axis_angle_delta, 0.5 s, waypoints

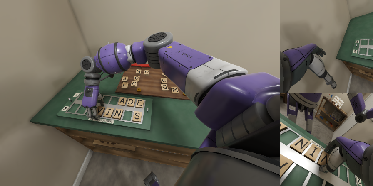R 487 -59 36, 0 1 -100, -67 75 0, 51, tips 16 12 124, 24 78 126, 7 78 126, -10 43 56. L 525 251 247, 0 0 -100, -100 0 0, 96, tips 15 12 123, 21 -106 124, 4 -106 125, -13 -107 122. Base. Head -40 47. Camera 152 -51 449, 52 -44 -73, -64 -76 0

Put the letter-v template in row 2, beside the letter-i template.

right position: -0.7 -1.8 3.3; rotation: 0.00 -0.01 -1.00 5.3; gripper: 6.3; thumb: 0.0 -0.4 0.0; index: 0.0 0.7 0.0; middle: 0.0 0.7 0.0; ring: 0.0 -0.1 0.5
base: 0.0 0.0 0.0
